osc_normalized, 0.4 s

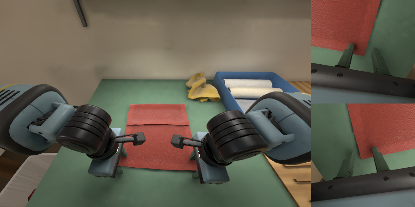R 341 -121 23, 5 8 -100, 100 -2 5, 40. L 353 110 23, 4 -9 -100, -100 7 -5, 40. Base. Head 0 45. Camera 224 0 418, 71 0 -71, 0 -100 0

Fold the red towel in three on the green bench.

[0.001, 0.000, -0.017, 0.000, 0.000, 0.000, 0.28, 0.001, 0.001, -0.022, 0.000, 0.000, 0.000, 0.28, 0.000, 0.000, 0.000, 0.000, 0.000]
